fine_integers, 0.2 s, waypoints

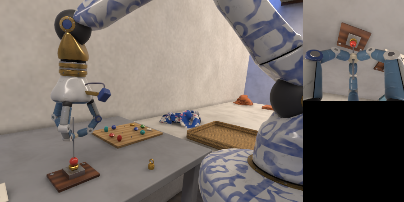R 373 390 101, 0 1 -100, 0 100 1, 17, tips 0 -17 131, 14 8 131, -15 7 131. Base. Camera -72 486 272, 80 -58 -16, -57 -82 7
37338,39040,10112,-23,31409,142,1714,0,-1700,13082,1431,772,13078,-1467,745,13103,0,0,0

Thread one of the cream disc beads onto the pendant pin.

37346,39061,7683,-23,31383,194,241,0,-1117,12727,523,267,12425,-475,261,12459,10,-12,0
